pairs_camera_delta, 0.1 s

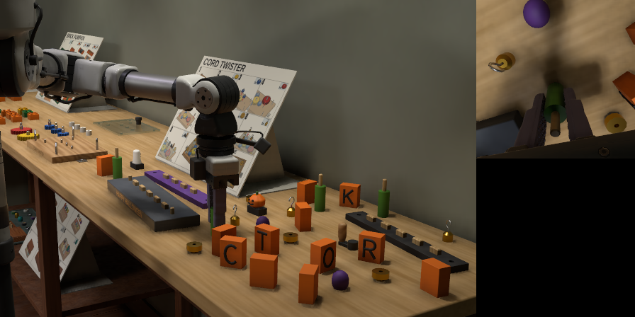R -39 108 1278, 0 97 23, 34 22 -92, 20. Base. Camera 434, 0 -97 -23

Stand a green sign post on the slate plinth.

position x=+0 y=-3 z=-1 rotation rx=+0.1 ry=+0.0 rz=+0.0 grip=-20 | base forward=+0 left=+0 turn_left=+0.0
